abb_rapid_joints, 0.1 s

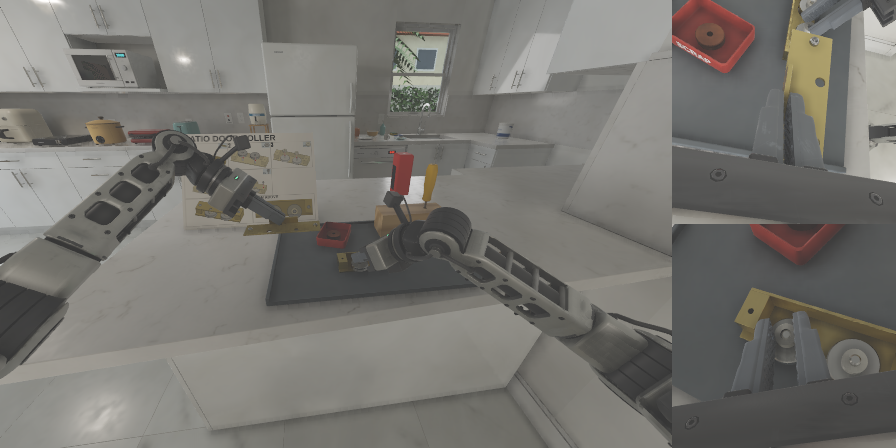R joints 48 43 -41 117 -131 69 23, 529 -124 50, 66 41 -63, 53 -85 0, 16. L joints 77 21 -44 62 -80 89 -52, 566 51 139, -1 -77 -64, -100 1 0, 4. Torso joints 363. Base. Camera 130 -12 349, 87 -12 -47, -14 -99 0
T_ROB_R: MoveAbsJ [47.8,42.6,-41.5,116.5,-131.5,69.2,22.7], vmax, fine, tool0;
T_ROB_R: g_MoveTo 16.4;
T_ROB_L: MoveAbsJ [76.6,21.0,-44.3,62.2,-80.4,89.3,-52.2], vmax, fine, tool0;
T_ROB_L: g_MoveTo 3.6;
Set_torso [362.7];
Set_base [0.0,0.0,0.0];

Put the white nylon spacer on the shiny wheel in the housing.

T_ROB_R: MoveAbsJ [47.1,42.7,-41.7,116.5,-132.0,68.5,22.7], vmax, fine, tool0;
T_ROB_R: g_MoveTo 0.0;
T_ROB_L: MoveAbsJ [76.6,21.1,-44.2,62.2,-80.3,89.3,-52.2], vmax, fine, tool0;
T_ROB_L: g_MoveTo 0.0;
Set_base [-0.1,0.0,0.0];
